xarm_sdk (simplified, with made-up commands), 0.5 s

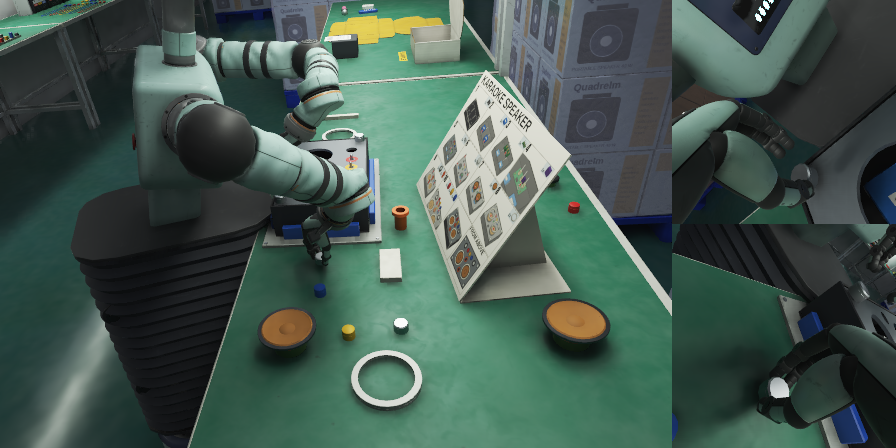R 246 -318 23, 0 0 -100, -34 94 0, 18, tips 13 23 104, 18 53 106, 3 53 105. L 212 -170 124, -5 -4 -100, 96 -26 -4, 34, tips 12 -16 104, 18 -62 105, 4 -63 106. Base. Camera 94 -1105 612, 20 82 -54, 95 -29 -9
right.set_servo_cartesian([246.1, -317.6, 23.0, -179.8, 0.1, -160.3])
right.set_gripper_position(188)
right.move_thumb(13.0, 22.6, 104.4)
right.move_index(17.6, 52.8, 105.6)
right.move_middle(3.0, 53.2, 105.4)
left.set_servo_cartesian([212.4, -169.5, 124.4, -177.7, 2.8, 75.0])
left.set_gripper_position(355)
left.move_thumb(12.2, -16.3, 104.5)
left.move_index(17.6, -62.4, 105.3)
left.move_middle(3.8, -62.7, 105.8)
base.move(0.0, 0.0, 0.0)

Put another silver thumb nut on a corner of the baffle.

right.set_servo_cartesian([307.6, -277.0, 106.5, -179.6, 0.1, -179.8])
right.set_gripper_position(31)
right.move_thumb(14.1, 36.2, 100.5)
right.move_index(16.8, 42.4, 102.4)
right.move_middle(4.0, 49.0, 103.1)
left.set_servo_cartesian([266.3, -71.1, 135.6, -178.1, 2.4, 110.1])
left.set_gripper_position(356)
left.move_thumb(12.4, -16.2, 104.5)
left.move_index(17.6, -62.3, 105.3)
left.move_middle(3.9, -63.0, 105.7)
base.move(0.0, -0.1, 0.0)
